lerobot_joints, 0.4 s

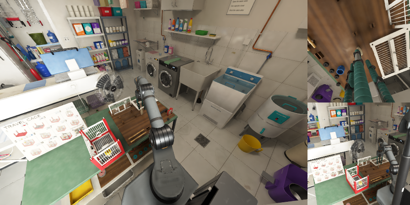R joints 31 -10 65 47 -23 81 -152, 666 -257 122, 0 0 -100, 95 31 0, 48. Torso joints 846. Base. Camera 5 117 847, 59 -47 -66, -62 -78 0
{"j1.pos": 30.7, "j2.pos": -10.0, "j3.pos": 65.1, "j4.pos": 46.9, "j5.pos": -22.8, "j6.pos": 80.5, "j7.pos": -151.5, "grip.pos": 38, "t1.pos": 845.5, "forward.pos": 0.0, "left.pos": 0.0, "turn_left.pos": 0.0}

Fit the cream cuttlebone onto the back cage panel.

{"j1.pos": 30.7, "j2.pos": -10.0, "j3.pos": 69.6, "j4.pos": 46.9, "j5.pos": -20.9, "j6.pos": 75.1, "j7.pos": -149.1, "grip.pos": 38, "t1.pos": 845.5, "forward.pos": 0.0, "left.pos": 0.0, "turn_left.pos": 0.0}
